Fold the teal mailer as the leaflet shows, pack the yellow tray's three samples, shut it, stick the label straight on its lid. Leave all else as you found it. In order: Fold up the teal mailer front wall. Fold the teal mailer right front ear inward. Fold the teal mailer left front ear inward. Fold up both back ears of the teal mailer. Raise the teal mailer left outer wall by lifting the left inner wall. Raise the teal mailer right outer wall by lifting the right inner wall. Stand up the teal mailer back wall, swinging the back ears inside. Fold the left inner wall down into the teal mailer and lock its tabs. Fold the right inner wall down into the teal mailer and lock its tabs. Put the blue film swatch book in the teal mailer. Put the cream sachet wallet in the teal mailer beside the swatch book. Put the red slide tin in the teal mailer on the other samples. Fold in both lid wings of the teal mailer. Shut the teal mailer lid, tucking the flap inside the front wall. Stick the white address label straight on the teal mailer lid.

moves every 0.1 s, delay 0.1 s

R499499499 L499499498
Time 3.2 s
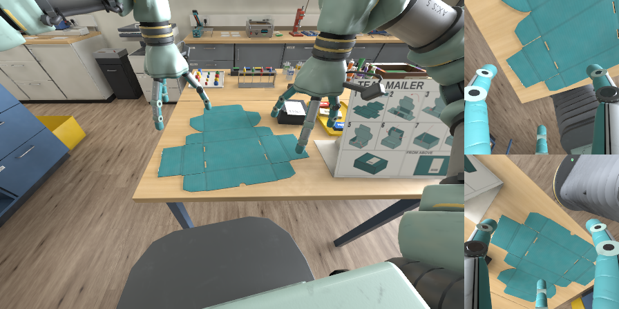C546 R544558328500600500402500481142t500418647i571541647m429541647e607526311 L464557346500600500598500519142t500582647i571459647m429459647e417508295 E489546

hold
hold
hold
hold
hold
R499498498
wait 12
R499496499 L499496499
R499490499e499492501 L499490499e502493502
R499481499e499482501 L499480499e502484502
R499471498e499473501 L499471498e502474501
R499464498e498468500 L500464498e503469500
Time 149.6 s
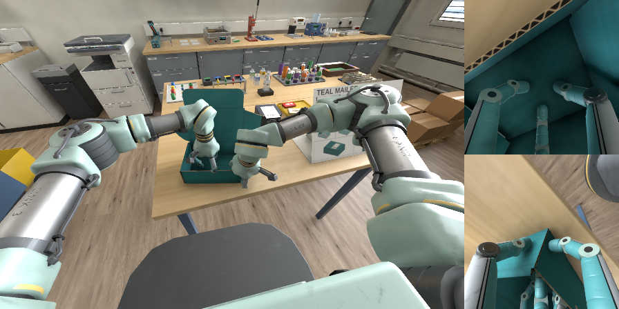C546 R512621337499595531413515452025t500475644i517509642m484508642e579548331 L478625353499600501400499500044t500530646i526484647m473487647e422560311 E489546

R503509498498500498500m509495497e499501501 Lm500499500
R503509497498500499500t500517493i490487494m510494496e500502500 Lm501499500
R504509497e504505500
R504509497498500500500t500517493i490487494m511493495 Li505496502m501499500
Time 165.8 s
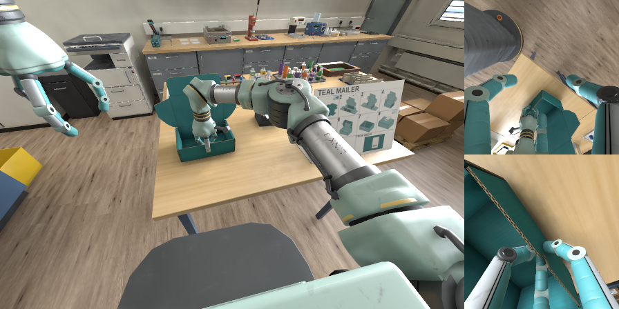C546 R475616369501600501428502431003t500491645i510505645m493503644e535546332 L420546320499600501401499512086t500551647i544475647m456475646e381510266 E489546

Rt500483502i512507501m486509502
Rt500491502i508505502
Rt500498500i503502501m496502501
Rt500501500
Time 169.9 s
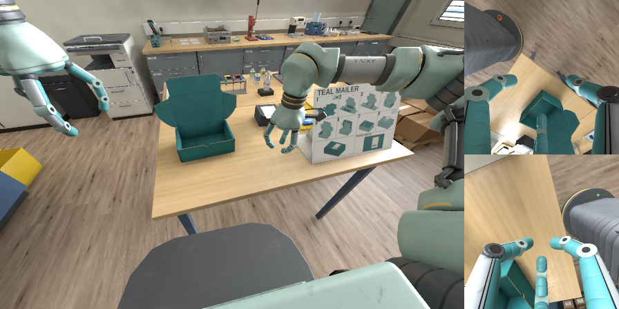C546 R541590345501600502444502417030t500477647i520512647m480512647e606528314 L420546320499600501401499512086t500551647i544475647m456475646e382510268 E489546

B514480468
B519473457
B524466448
B527460439
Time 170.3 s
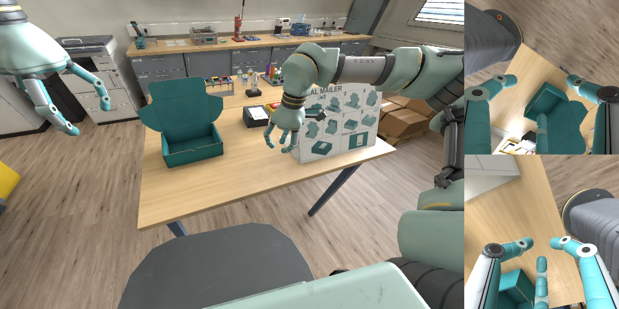C546 R542590346501600502444502417030t500477647i520512647m480512647e609528314 L420546321499600501401499512086t500551647i544475647m456475646e385510272 E489546

B530454431
B532450424
B534446419
B535444415
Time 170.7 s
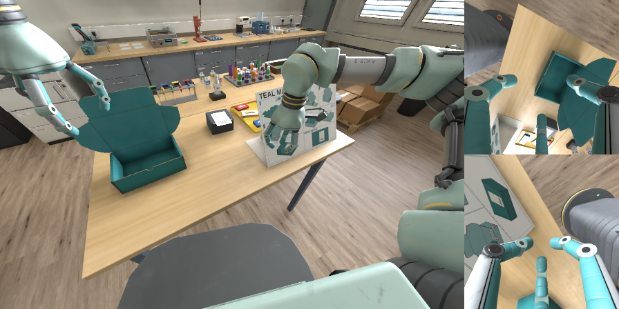C546 R542590345501600502444502417030t500477647i520512647m480512647e611528313 L420546320499600501401499512086t500551647i544475647m456475646e385510272 E489546

B537442413
B537442412
B537442412
B535443414
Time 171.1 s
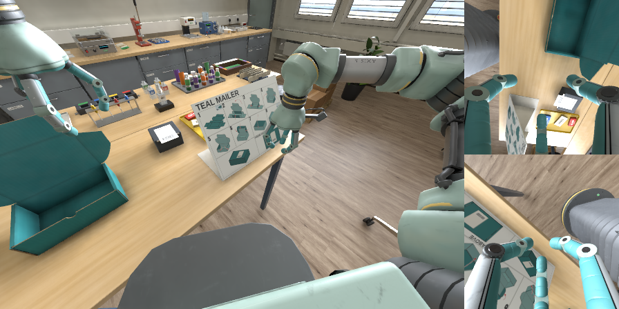C546 R541590345500600502444501417030t500477647i520512647m480512647e610528312 L420546320499600501401499512086t500551647i544475647m456475646e385510272 E489546

B535446418
R501498498 B532449423
B530454429
B527458437
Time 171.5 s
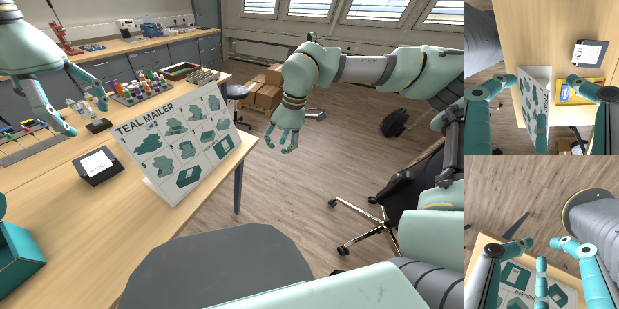C546 R541590345500600502444501417030t500477647i520512647m480512647e609527312 L420546320498600501401498512086t500551647i544475647m456475646e383510270 E489546

B524465446
B520471455
B515478466
B511485477
